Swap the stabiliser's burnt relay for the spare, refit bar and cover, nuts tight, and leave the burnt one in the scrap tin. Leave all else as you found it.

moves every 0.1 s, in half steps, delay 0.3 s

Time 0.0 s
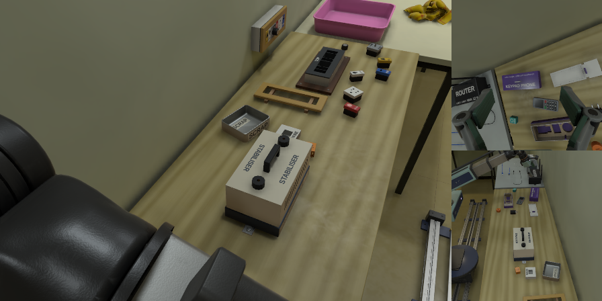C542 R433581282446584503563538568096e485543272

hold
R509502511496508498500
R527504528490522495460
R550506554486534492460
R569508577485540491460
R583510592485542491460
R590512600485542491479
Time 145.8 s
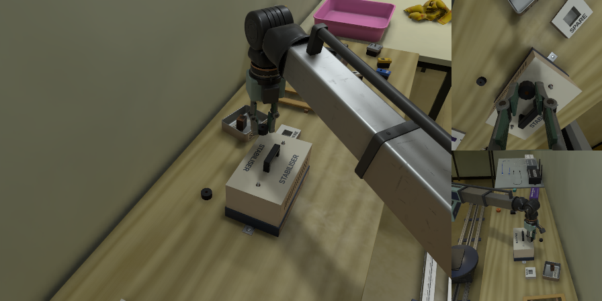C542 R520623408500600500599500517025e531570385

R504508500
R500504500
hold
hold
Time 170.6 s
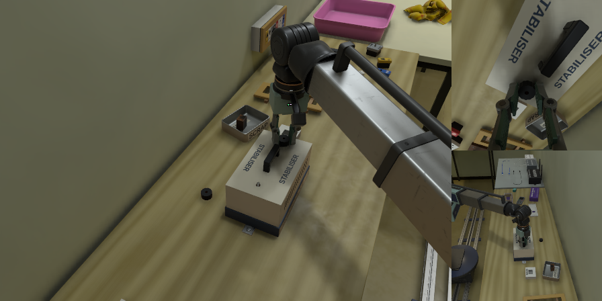C542 R530629406500600500400500500025e540576383

R500500500500640500500
R500500500500640500500
R500500500500640500500
R500500500500642500500
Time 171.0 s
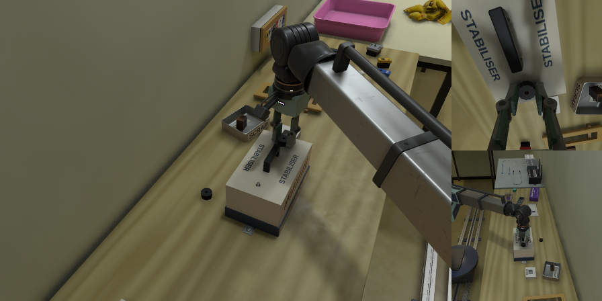C542 R530629406500600500433500574025e540576383

R500500500500642500500
R500500500500642500500
R500500500500634500500
R500500500500596500500
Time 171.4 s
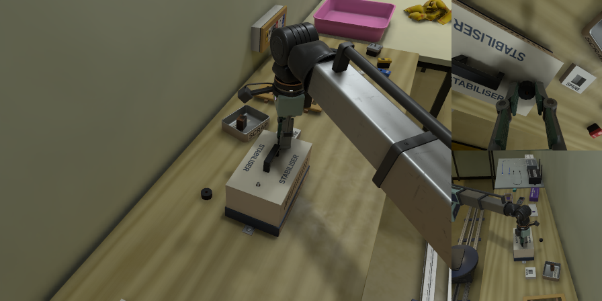C542 R530629406500600500508500600025e540576383

R500500500500552500500
hold
hold
hold
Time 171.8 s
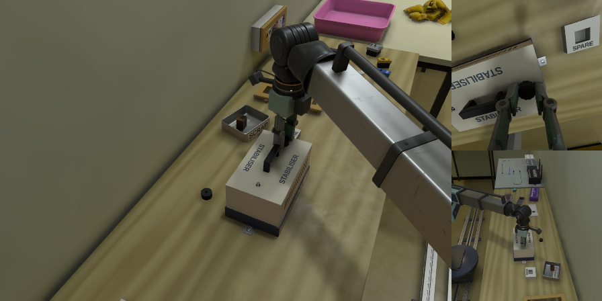C542 R530629406500600500574500567025e539576383

hold
R500500500500496500511
R500500500500486500500
R500500500500448500500
R500500500500408500500
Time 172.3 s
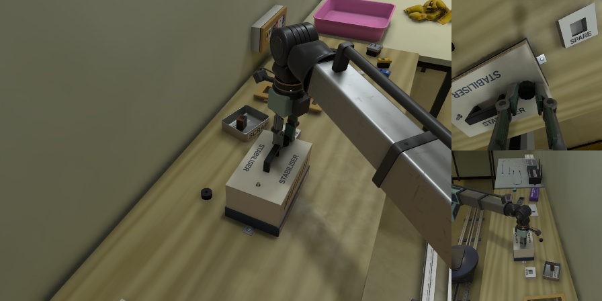C542 R530629406500600500579500561025e539576383

R500500500500376500500
R500500500500364500500
R500500500500360500500
R500500500500360500500
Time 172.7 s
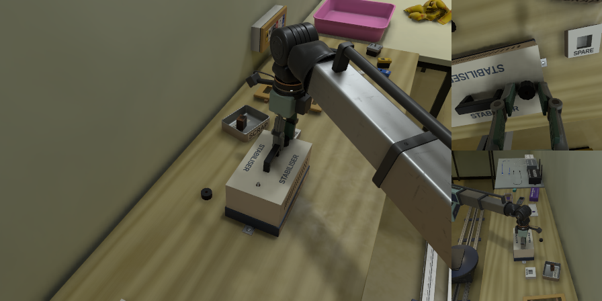C542 R530629406500600500555500583037e539576383

R500500500500360500500
R500500500500360500500
R500500500500358500500
R500500500500358500500
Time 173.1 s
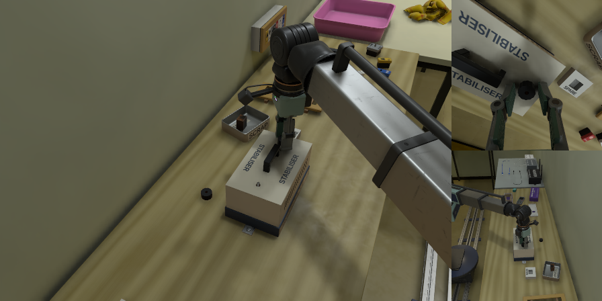C542 R530629406500600500478500597037e539576383

R500500500500360500500
R500500500500360500500
R500500500499360498500
R500500500499360498500
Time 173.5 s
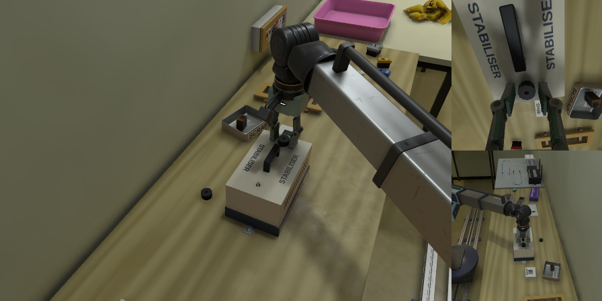C542 R530629406500600500413500550037e540576383

R500500500500360500500
R500500500500358500500
R500500500500358500500
R500500500500358500500
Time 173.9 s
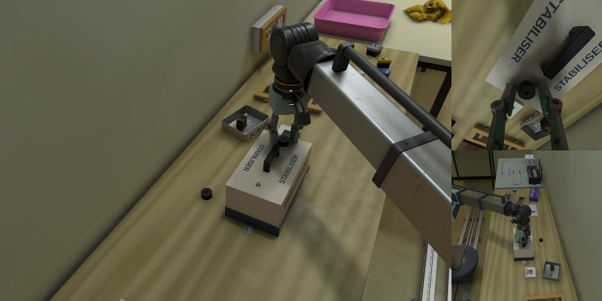C542 R530629406500600500404500471037e539576383

R500500500500360500500
R500500500500360500500
R500500500500360500500
R500500500500360500500
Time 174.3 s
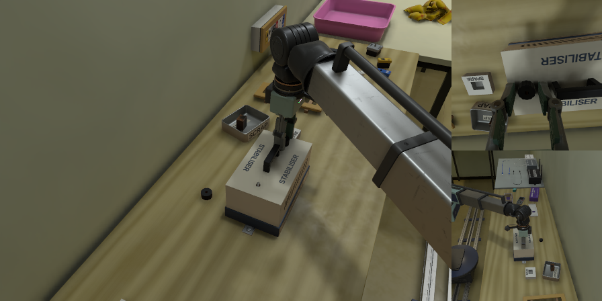C542 R530629406500600500456500410037e540576383

R500500500500360500500
R500500500500360500500
R500500500500360500500
R500500500500358500500
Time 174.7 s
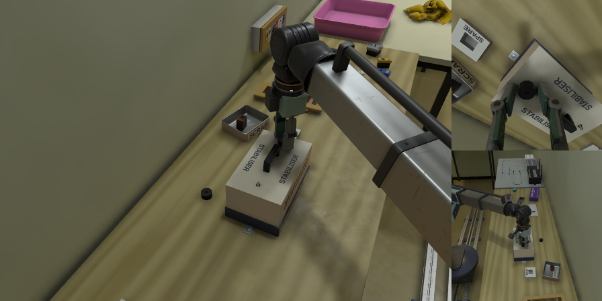C542 R530629406500600500535500406037e540576383

R500500500500358500500
R500500500500366500500
R500500500500406500500
R500500500500450500500
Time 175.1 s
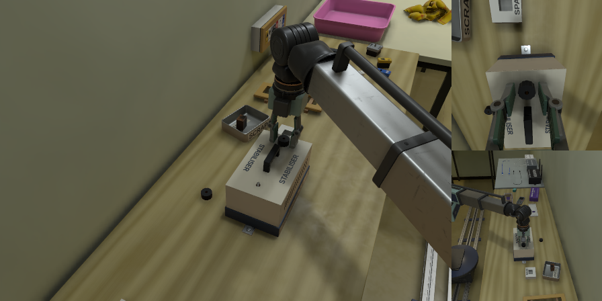C542 R530629406500600500593500462037e540576383

hold
R500500500500496500463
hold
hold
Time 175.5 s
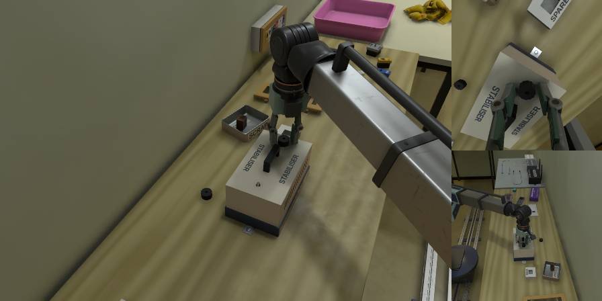C542 R530629406500600500599500513037e539576383

hold
hold
hold
R500500500500508500500
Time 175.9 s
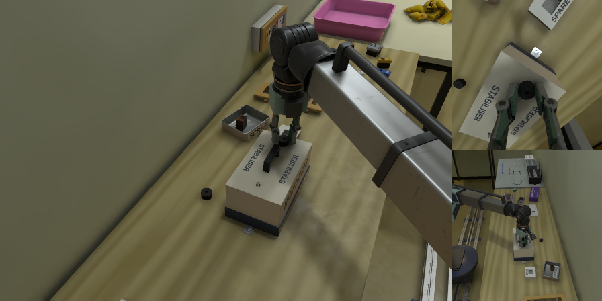C542 R530629406500600500599500513026e539576383

R500500500500546500500
R500500500500590500500
R500500500500622500500
R500500500500636500500
R500500500500640500500
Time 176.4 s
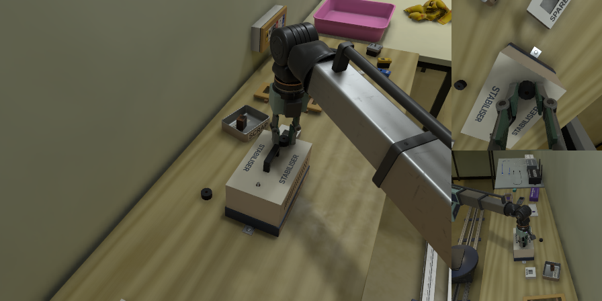C542 R530629406500600500600500507025e539576383

R500500500500642500500
R500500500500642500500
R500500500500642500500
R500500500500640500500
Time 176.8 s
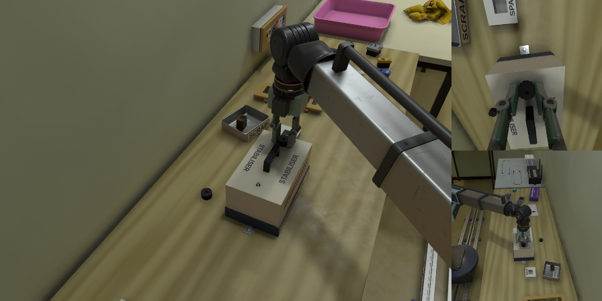C542 R530629406500600500578500438025e540576383

R500500500500640500500
R500500500500642500500
R500500500500642500500
R500500500500642500500
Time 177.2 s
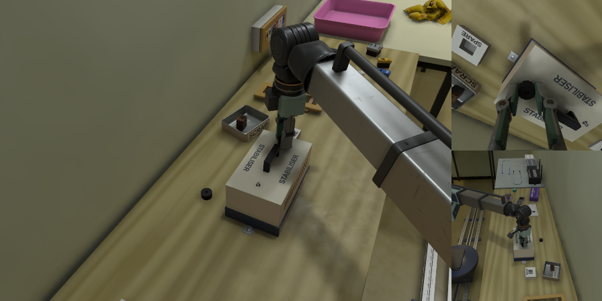C542 R530629406500600500507500400025e540576383

R500500500500642500500
R500500500500642500500
R500500500500642500500
R500500500500640500500
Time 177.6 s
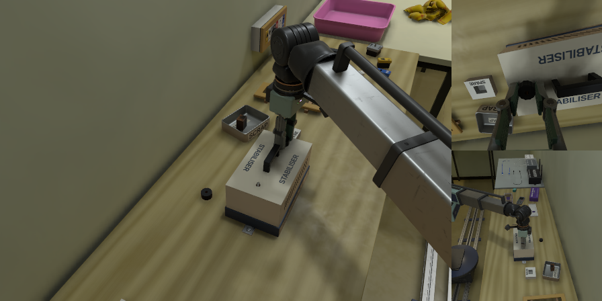C542 R530629406500600500432500427025e540576383

R500500500500640500500
R500500500500640500500
R500500500500642500500
R500500500500642500500
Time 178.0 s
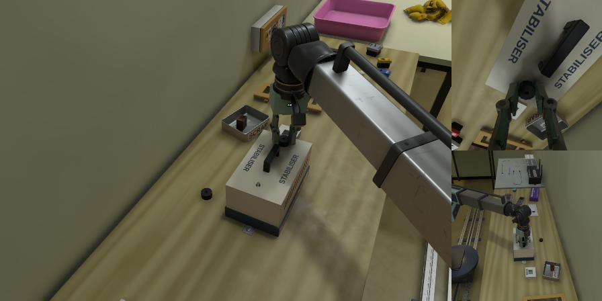C542 R530629406500600500400500500025e540576383

R500500500500642500500
R500500500500642500500
R500500500500642500500
R500500500500642500500
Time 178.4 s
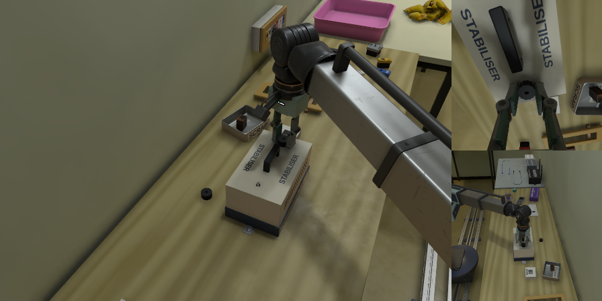C542 R530629406500600500432500573025e540576383

R500500500500642500500
R500500500500644500500
R500500500500638500500
R500500500500600500500
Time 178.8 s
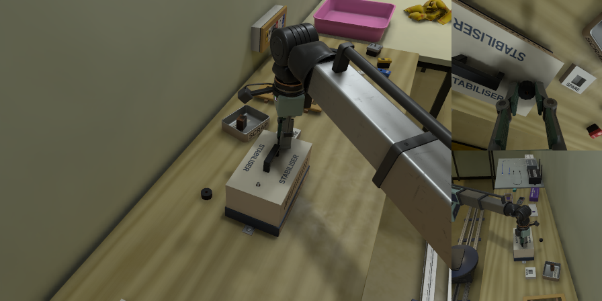C542 R530630406500600500507500600026e539576383

R500500500500556500500
hold
R500500500500510500500
hold
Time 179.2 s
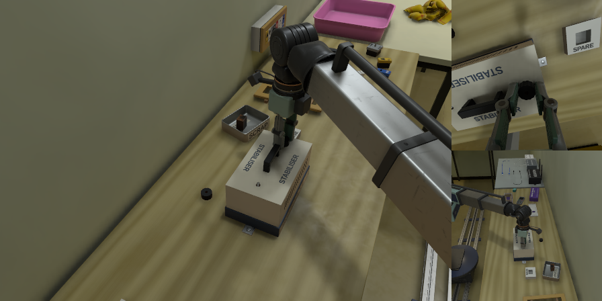C542 R530629406500600500572500569027e539576383

hold
R500500500500500500511
R500500500500492500500
R500500500500456500500
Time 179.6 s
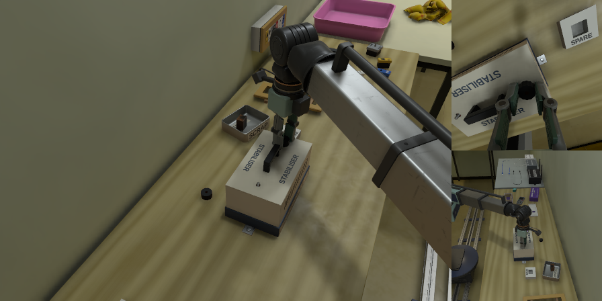C542 R530629406500600500578500563026e539576383

R500500500500418500500
R500500500500390500500
R500500500500386500500
R500500500500416500500
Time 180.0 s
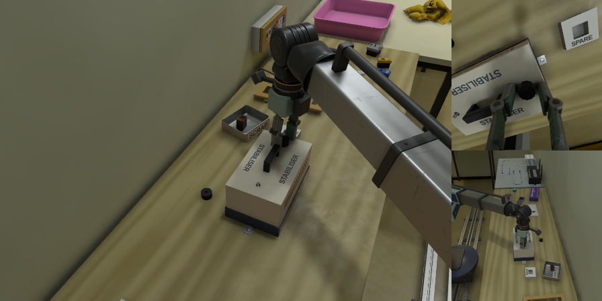C542 R530629406500600500574500568037e539576383

hold
hold
R500500500500498500463
hold
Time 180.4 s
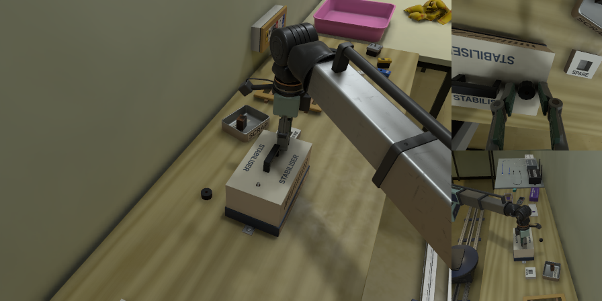C542 R530630406500600500522500598037e539576383

R500500500500500500500
hold
R500500500500506500500
R500500500500538500500
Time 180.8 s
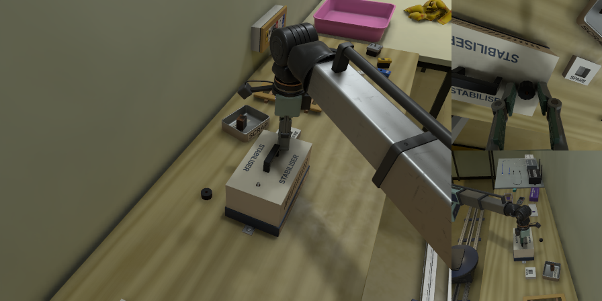C542 R530629406500600500515500599028e539576383

R500500500500574500500
R500500500500592500500
R500500500500592500500
R500500500500586500500
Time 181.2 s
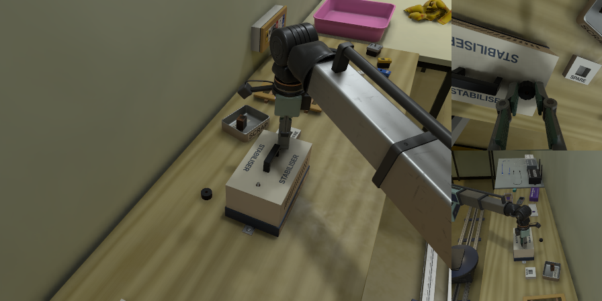C542 R530629406500600500519500598026e539576383

R500500500500578500500
R500500500500556500500
hold
hold
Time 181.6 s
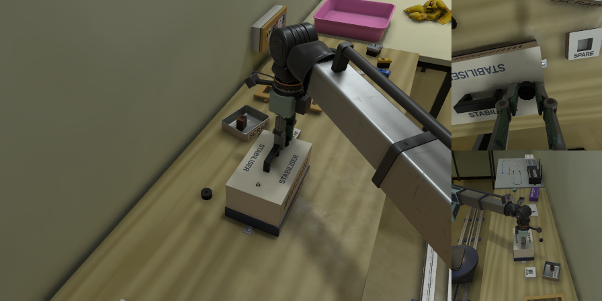C542 R530629406500600500564500577026e539576383

hold
hold
R502500499500504500516
hold
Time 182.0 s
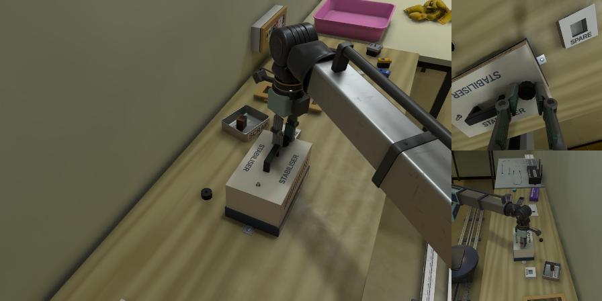C542 R530629406500600500579500561026e539576383

hold
hold
hold
hold
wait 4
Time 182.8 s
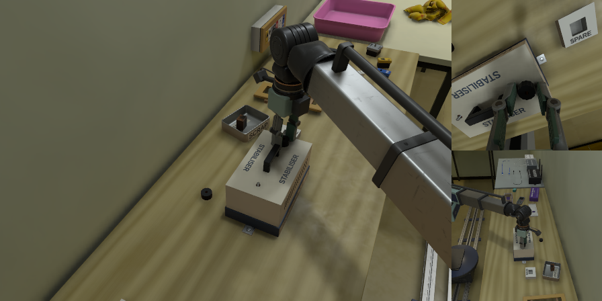C542 R530629406500600500580500560041e539576383

R498488501500492500500
R498466501500478500500
R497444499500464500500
R493430497500456500500
R481434493500452500500
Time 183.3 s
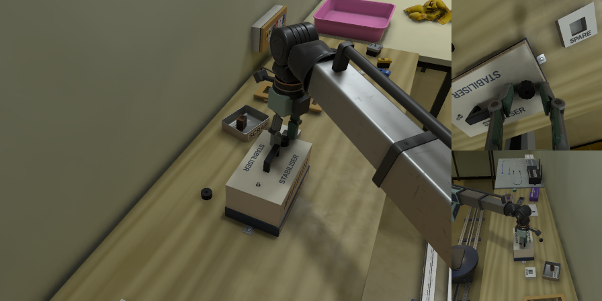C542 R530629406500600500579500561042e540576383

R467448488500452500500
R449470482500452500500
R433498476500452500500
R414520468500452500500
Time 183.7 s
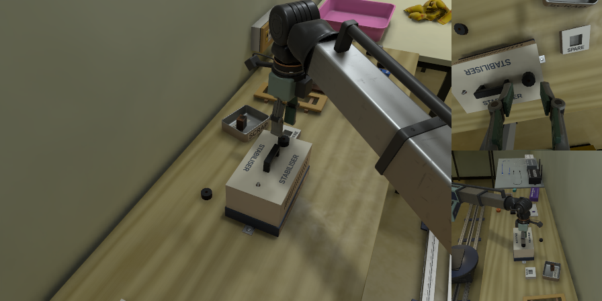C542 R528618405500600500561500579042e538567383

R400538463500454500500
R388548459500454500500
R382554458500454500500
R388552459498452501500
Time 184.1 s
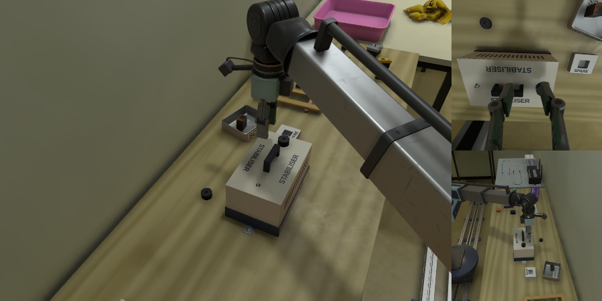C542 R517617401500600500537500593042e529564379

R400550463498452501500
R417552469498452501500
R433556476500454500500
R449566482501454502500
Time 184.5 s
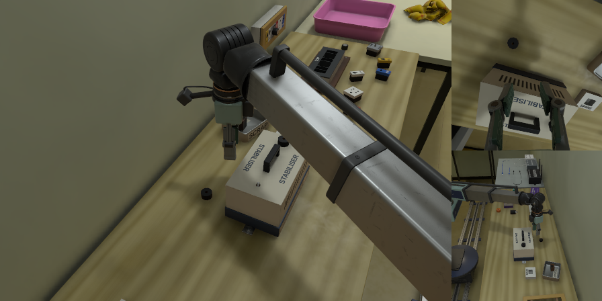C542 R497626394501600500510500600042e512572373

R464576487501454502500
R479576492500452500500
R488570496500452500500
R494550499500460500500
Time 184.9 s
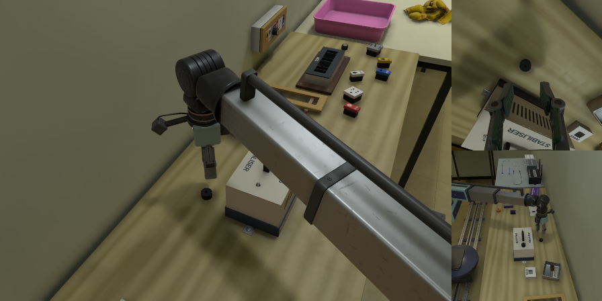C542 R486636390500600500482500598042e501580370

R499530498
hold
hold
hold
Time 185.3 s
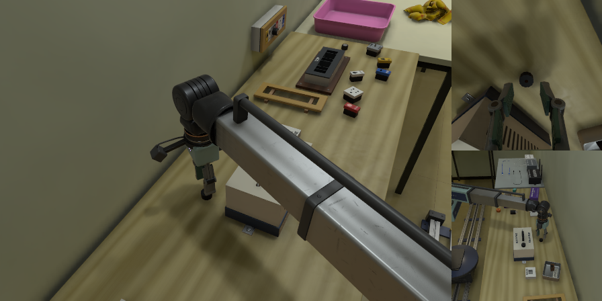C542 R484647389500600500458500591042e499591369

R500514500500488500500
R500528500500478500500
R500538500500472500500
R500538500500476500500
R500528500
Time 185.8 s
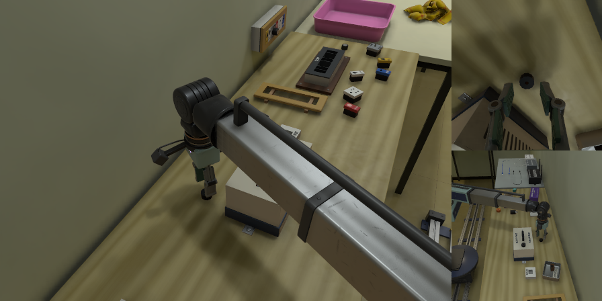C542 R484648389500600500455500589042e499592369

R500516500
hold
R500502500
R500502500500500500460
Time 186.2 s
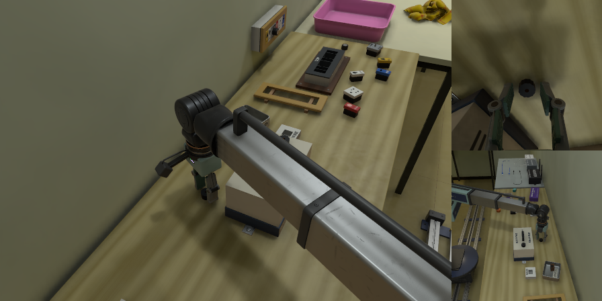C542 R484654389500600500442500582042e499598369

R500502500500500500460
R500500500500500500460
R500500500500500500471
R500496500500498500500
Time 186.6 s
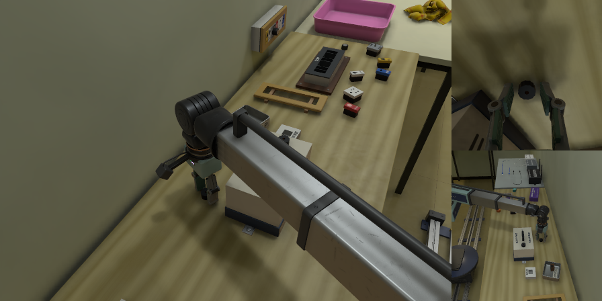C542 R484655389500600500442500582042e499598369

R500476500500486500500
R500450500500472500500
R500416500500460500500
R500392500500456500500
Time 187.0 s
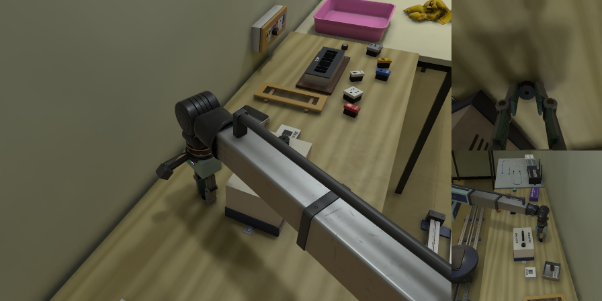C542 R484655389500600500442500581026e499598369

R503390498500454500500
R507398496500454500500
R518416491500452500500
R528432485499452498500
